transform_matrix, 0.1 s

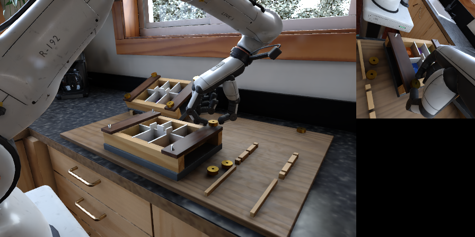R 588 2 89, 0 0 -100, -79 62 0, 14, tips 24 42 154, 25 92 156, 8 62 105, -14 57 92, -31 56 81. Base. Camera 76 -392 334, 65 68 -33, 72 -70 -3
matrix: -0.619 -0.786 0.000 0.588 -0.786 0.619 0.000 0.002 0.000 0.000 -1.000 0.089; gripper: 0.014; thumb: 0.024 0.042 0.154; index: 0.025 0.092 0.156; middle: 0.008 0.062 0.105; ring: -0.014 0.057 0.092; little: -0.031 0.056 0.081
base: 0.000 0.000 0.000

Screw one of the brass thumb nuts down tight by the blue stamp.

matrix: -0.410 -0.912 -0.001 0.588 -0.912 0.410 0.000 0.003 0.001 0.001 -1.000 0.088; gripper: 0.013; thumb: 0.023 0.041 0.154; index: 0.025 0.091 0.156; ring: -0.014 0.057 0.094; little: -0.030 0.056 0.083
